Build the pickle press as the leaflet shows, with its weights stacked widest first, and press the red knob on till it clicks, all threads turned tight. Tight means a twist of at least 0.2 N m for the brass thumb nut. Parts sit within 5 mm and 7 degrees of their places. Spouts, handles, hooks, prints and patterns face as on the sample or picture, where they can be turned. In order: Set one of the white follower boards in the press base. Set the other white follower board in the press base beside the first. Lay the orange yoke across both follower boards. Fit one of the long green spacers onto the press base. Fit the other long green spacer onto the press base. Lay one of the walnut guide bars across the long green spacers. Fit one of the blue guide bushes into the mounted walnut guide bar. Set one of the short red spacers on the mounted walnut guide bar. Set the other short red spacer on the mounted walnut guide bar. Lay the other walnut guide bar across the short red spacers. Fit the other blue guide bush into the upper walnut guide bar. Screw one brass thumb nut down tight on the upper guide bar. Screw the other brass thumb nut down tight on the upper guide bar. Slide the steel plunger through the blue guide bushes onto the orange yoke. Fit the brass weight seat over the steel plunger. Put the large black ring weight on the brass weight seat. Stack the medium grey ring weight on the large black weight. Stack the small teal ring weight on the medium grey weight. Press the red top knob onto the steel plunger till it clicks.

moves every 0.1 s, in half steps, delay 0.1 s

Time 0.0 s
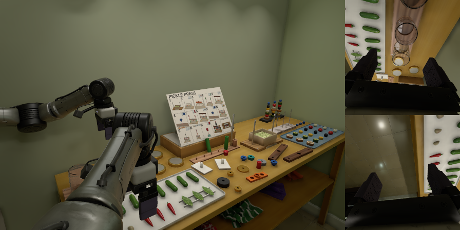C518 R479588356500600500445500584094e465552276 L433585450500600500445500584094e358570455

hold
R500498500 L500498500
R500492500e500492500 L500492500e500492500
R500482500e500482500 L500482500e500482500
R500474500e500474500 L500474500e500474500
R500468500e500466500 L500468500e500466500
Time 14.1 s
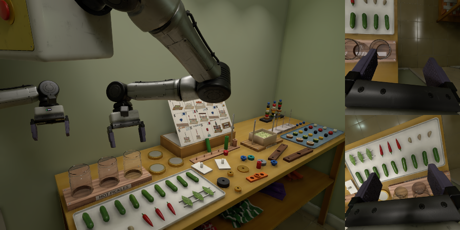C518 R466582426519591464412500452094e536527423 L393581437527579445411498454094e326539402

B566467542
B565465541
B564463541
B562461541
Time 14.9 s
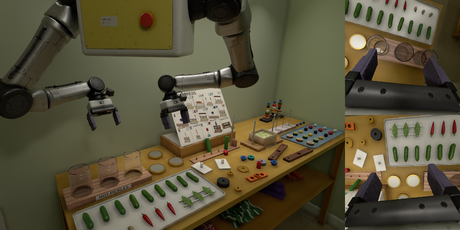C518 R510582471528591470427500432094e578527485 L436581463540579453425498434094e380539413

B549458537
B546458536
B543459534
B539460532
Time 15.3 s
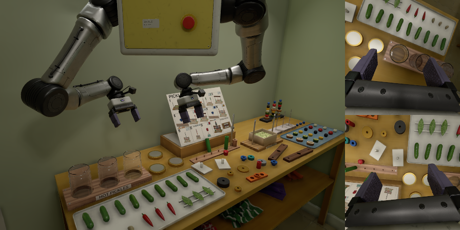C518 R528582490531591473435500424094e594527511 L456581474545579458433498426094e405539417

B536461531
B533463530
B530465528
B527467526
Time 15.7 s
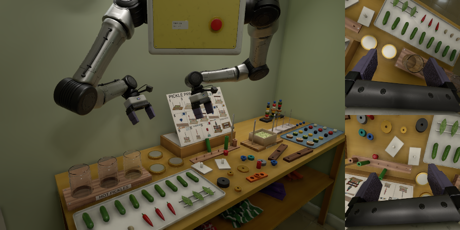C518 R542582504533591476442500418094e606527532 L472581481548579462440498420094e427539421

B524469524
B521472522
B518474519
B515477517
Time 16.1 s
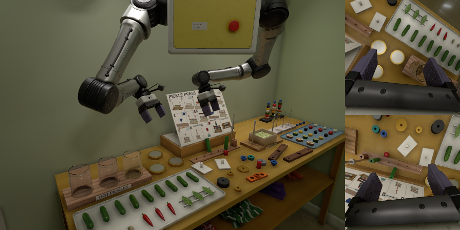C518 R552582514535591478448500415094e614527546 L483581487551579465446498416094e443539423

B514480515
B511483513
B508486510
B507490507
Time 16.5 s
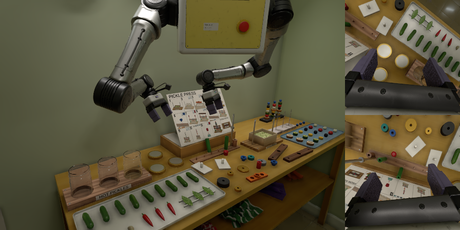C518 R558582520536591480451500413094e618527554 L490581490552579467449498414094e452539425

B505494505
B502497503
hold
hold
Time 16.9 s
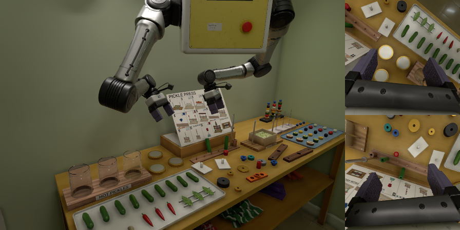C518 R559582521536591480452500412094e619527556 L491581491552579468450498414094e454539425

hold
hold
R497494497500504500460
R494490493499510498460
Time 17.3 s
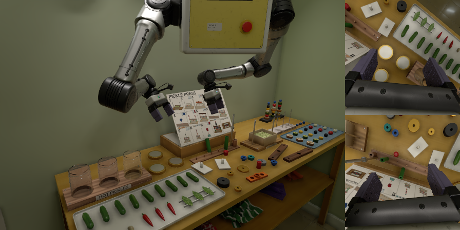C518 R559582521536591480451500413094e619527556 L491581491552579468450498414094e454539425

R487510483499520496460
R477538471497528497500
R469562459497528497460
R464578454498524499460
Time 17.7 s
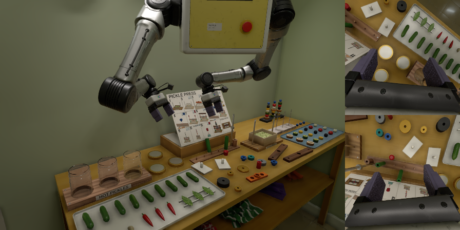C518 R554589516534590472436500423070e616534551 L491581491552579468450498414094e454539425

R461586451498520499460
R461586451499518498500
R461586453499518498500
R461586453498520499500
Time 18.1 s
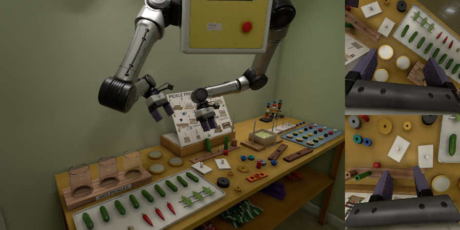C518 R545608505531589466425500433034e608545540 L491581491552579468450498414094e454539425

R461586453498522499500e459536447
R462584455498524501500e459532447
R466572462498528499500
R473558466498530499500
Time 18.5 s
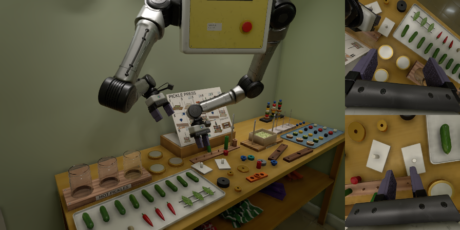C518 R537626495525587458414500449030e599552528 L491581491552579468450498414094e454539425

R482544476498524499500
R489534484498514501500
R496518493500506500500
hold
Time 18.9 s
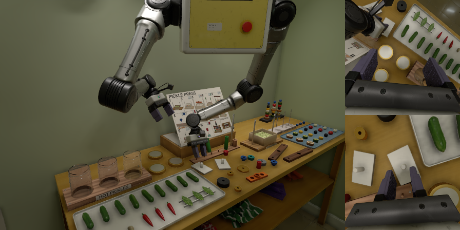C518 R534634491521586454409500460030e596555521 L491581491552579468450498414094e454539425

R500500500
hold
R499502498
R502510493501500502500
R504522486
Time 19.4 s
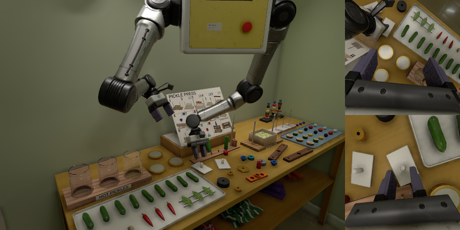C518 R534634491520587454409500460030e596555521 L491581491552579468450498414094e454539425

R507530481
R507532481
R506526486
R505518490
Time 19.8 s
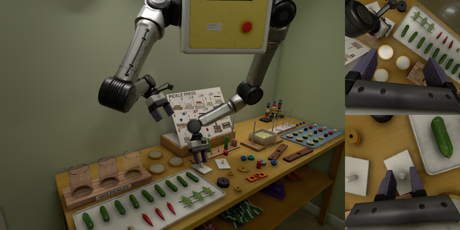C518 R536641487520587454409500460030e595557517 L491581491552579468450498414094e454539425

R503510495
hold
hold
R500500500500502500470
hold
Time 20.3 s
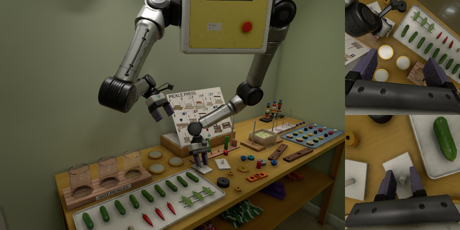C518 R536642486520587454408500460030e595557516 L491581491552579468450498414094e454539425

R500500500500500500500
hold
hold
hold
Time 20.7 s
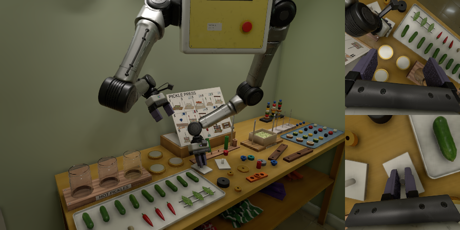C518 R536642486520587454408500460012e595557516 L491581491552579468450498414094e454539425

R500496500
R498482501
R501464502e516494520
R511448507e530490531
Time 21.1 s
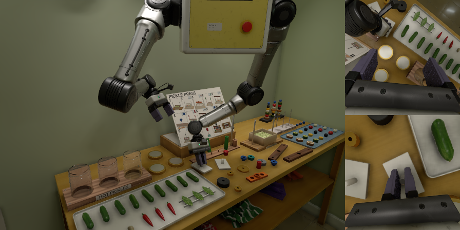C518 R536638486519587454408500460012e597556518 L491581491552579468450498414094e454539425

R524440518e548488536
R548440534500502500500e569482542
R569442548e585474546
R581446555e590466544
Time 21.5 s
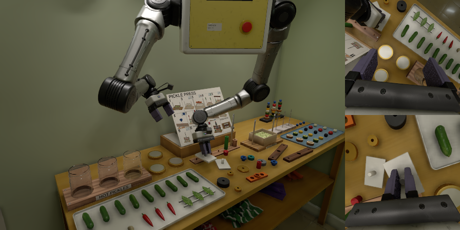C518 R546625493519587455408499461012e611552527 L491581491552579468450498413094e454539425

R582450557498502499500
R582452559
R583454561
R582456559
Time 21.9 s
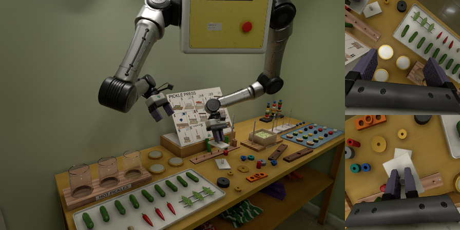C518 R564614506518587454408499462012e631543534 L491581491553579468450498413094e454539425

R582456559500502500500
R584456559e579442520
R582456559499502498500
R580454560
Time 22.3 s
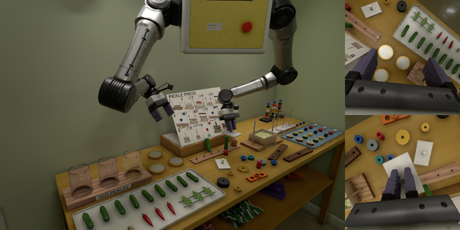C518 R580606517518587454407499463012e644534537 L491581491553579468450498413094e454539425

R582454557
R584456557
R582456557500502500500
R580456560
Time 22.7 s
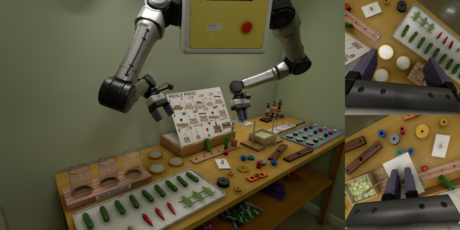C518 R600594532518587453407499464012e663518537 L491581491552579468450498413094e454539425

R582456559
R585464560500502500500
R587476562e538450487
R587496562e525462493
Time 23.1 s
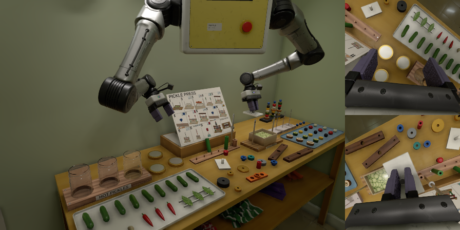C518 R619586545517587453406499465012e674505534 L491581491552579468450498413094e454539425

R585518562501502498500
R577542556
R570562552
R559580543500502500500
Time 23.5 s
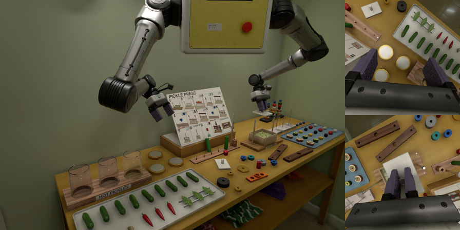C518 R636595558517587453406500466012e674505534 L491581491552579468450498414094e454539425

R548592536
R543594531
R535590527502500499500
R527570519
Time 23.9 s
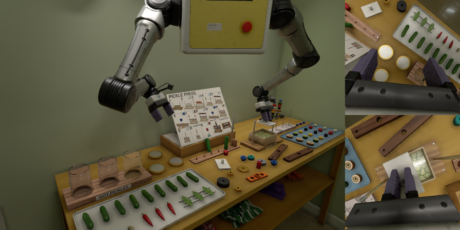C518 R647614565516586452405499467012e665515537 L491581491552579468450498414094e454539425

R515548510
R506524507
hold
hold
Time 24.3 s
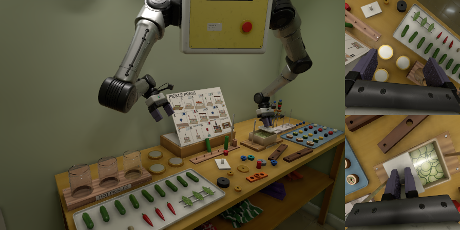C518 R649621567516587453406500467012e661520538 L491581491552579468450498414094e454539425

hold
R496508499
R493516498
R493518498
R498516501e486508508
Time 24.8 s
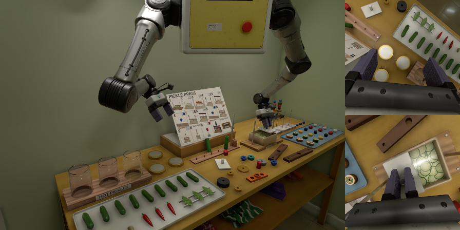C518 R648623566516587453406500467012e659522538 L491581491552579468450498414094e454539425

R502516501
R502516501
R500516500
R500516500
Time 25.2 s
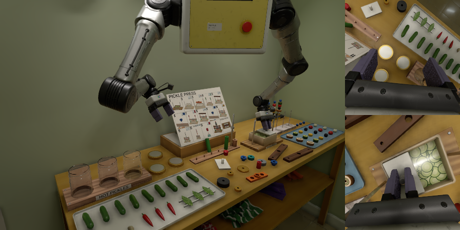C518 R648626567516587453406500467012e656524539 L491581491552579468450498414094e454539425

R502516499
R500514500
hold
hold
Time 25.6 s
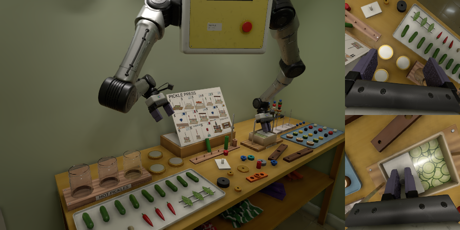C518 R648630567516587453406500467012e654526539 L491581491552579468450498414094e454539425

hold
R500500500500500500510
hold
hold
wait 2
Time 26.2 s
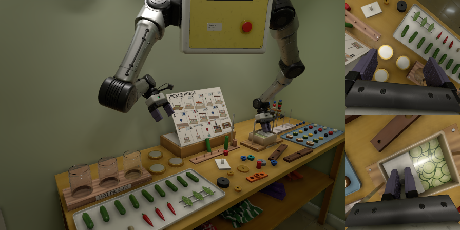C518 R648630567516587453406500467019e654526539 L491581491552579468450498414094e454539425

hold
R500492500
R500476500
R499460498500502500508
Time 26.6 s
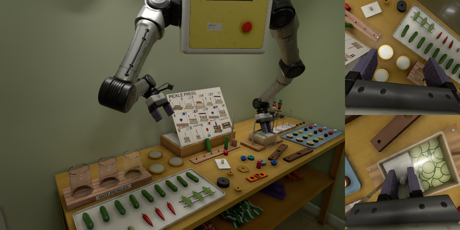C518 R648628567516587453406500467022e656524539 L491581491552579468450498414094e454539425

R494450495500504500500
R486438488500510500500
R475422480500516500500
R467414472500522500500e553446482
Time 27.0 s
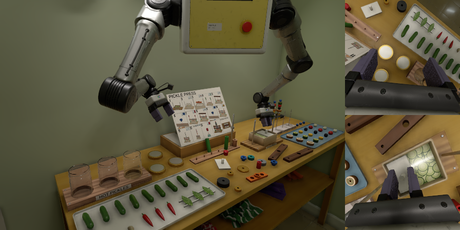C518 R646616565514587452404500472030e667515536 L491581491552579468450498414094e454539425

R456416463498526501500e548448479
R445426454498528501500
R434440447498528501500
R426460441498528501500
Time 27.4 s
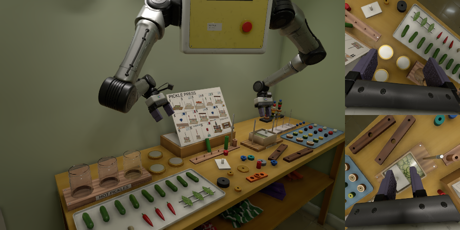C518 R635598556505587451400500491030e676506531 L491581491552579468450498414094e454539425

R420482434498530501500
R417500433499528502500
R418514435499524502500
R421522436500524500500
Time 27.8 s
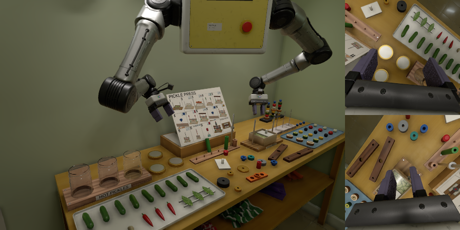C518 R618595542494587451401500512030e676509527 L491581491552579468450498414094e454539425

R422528435500524500500e480534497
R421530436501522502500
R421530438501520502500
R423532437498520501500
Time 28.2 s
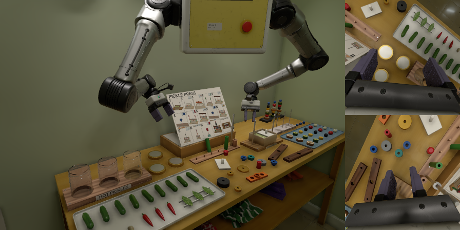C518 R600602528485587453404500529030e671518526 L491581491552579468450498414094e454539425

R425534437500520500500
R425538439500520500500
R426542441500520500500
R430550446500522500500
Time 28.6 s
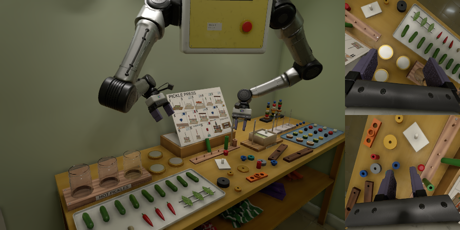C518 R584610514479587455410500543030e662530522 L491581491552579468450498414094e454539425

R435560448501524502500e456554471
R445568454501526502500e455552469
R454572466500524500500
R467566474500520500500
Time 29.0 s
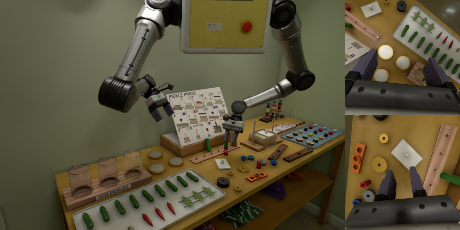C518 R570624503470586459419500559030e652542516 L491581491552579468450498414094e454539425

R478550483502514499500
R491530492502508499500
hold
hold
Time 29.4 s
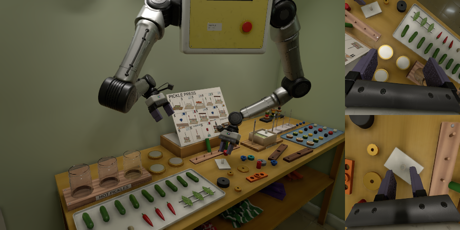C518 R566633500467587463425500566030e648546512 L491581491552579468450498414094e454539425

R500500500
hold
R497506497
R496518493
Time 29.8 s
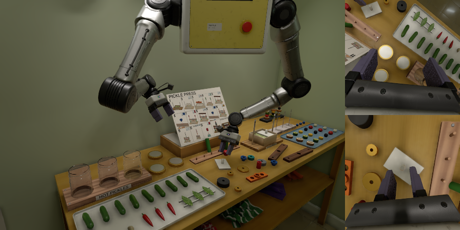C518 R566633500467587463425500566030e648546512 L491581491552579468450498414094e454539425

R490530488
R485534486
R487532485
R490524488
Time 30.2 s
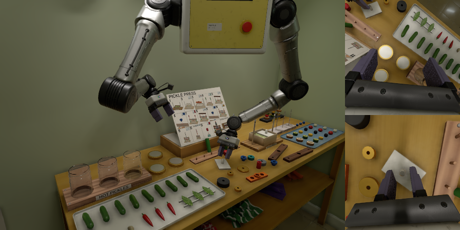C518 R563640498467587463425500566030e643550509 L491581491552579468450498414094e454539425

R496514493
hold
hold
R500500500500500500470
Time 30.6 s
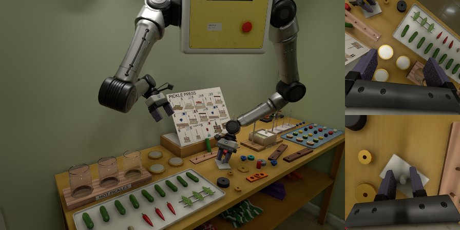C518 R563642496467587463425500566030e641551509 L491581491552579468450498414094e454539425

hold
hold
hold
hold
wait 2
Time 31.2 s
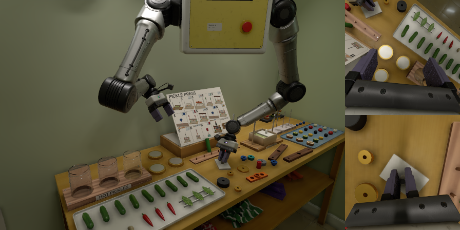C518 R562642496467587463425500566013e641551509 L491581491552579468450498414094e454539425

hold
R500498500
R500484500
R502464501500498500500e518486511
R508440506500494500500e529478521
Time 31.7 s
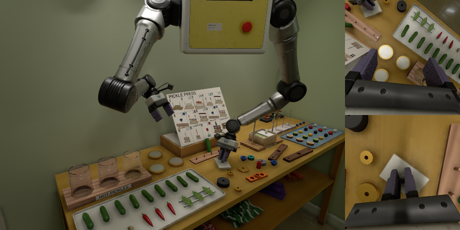C518 R563638496467587463425500566012e643549510 L491581491552579468450498414094e454539425

R515424514500490500500
R533420528498488501500
R548424542498488501500
R560430553500488500500
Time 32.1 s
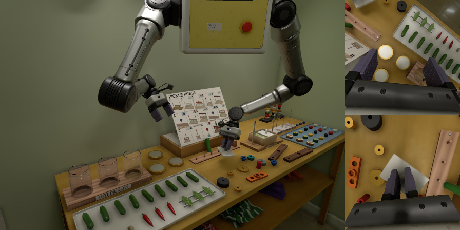C518 R569622502470587460419500559012e654541515 L491581491552579468450498413094e454539425

R565438558500490500500
R570446561498492501500
R571452562498492499500e550438527
R571454562499490498500e545438524
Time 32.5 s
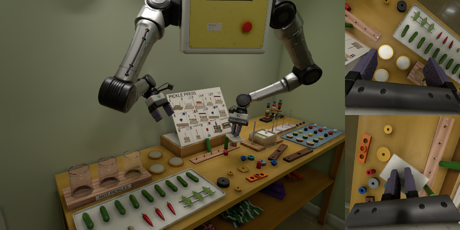C518 R584609515473587458416500554012e666528521 L491581491552579468450498413094e454539425

R571454562500490500500
R573454562500490500500
R573454562500490500500
R571454562500490500500
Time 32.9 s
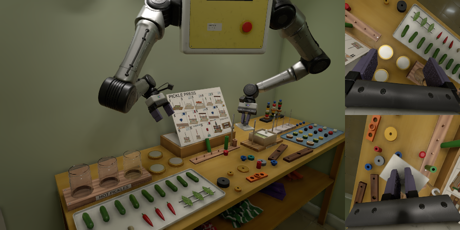C518 R598600527476587456412500548012e673518523 L491581491552579468450498413094e454539425

R573454562500490500500
R571456564500490500500
R573460564500488500500
R576470565500486500500
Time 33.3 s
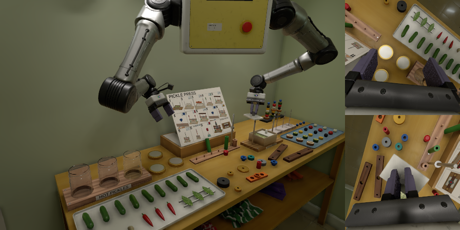C518 R616589543480587454408499540012e681504523 L491581491552579468450498413094e454539425

R576488565499486498500
R567524557499486498500
R554556549500484500500e477518528
R536582529500484500500
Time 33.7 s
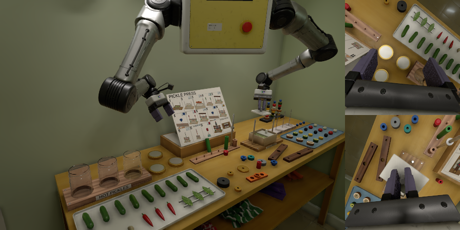C518 R630591554484586452405500531012e680503525 L491581491552579468450498414094e454539425

R520598517501486498500
R507604504501488498500
R500596500502492499500
R499574498502494499500
